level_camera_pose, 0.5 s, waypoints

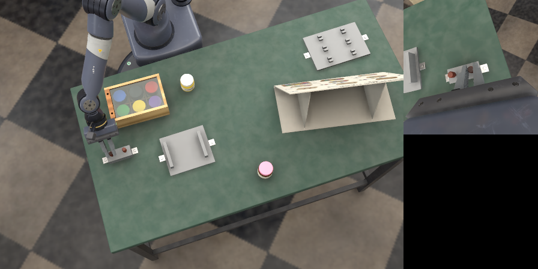R -400 1597 489, 18 80 -57, -95 0 -31, 13. Base. Camera 1652, -4 94 33, 100 5 0
R400899372518580443405500469013 B500500500

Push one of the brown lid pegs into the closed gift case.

R400892372518580443405500469007
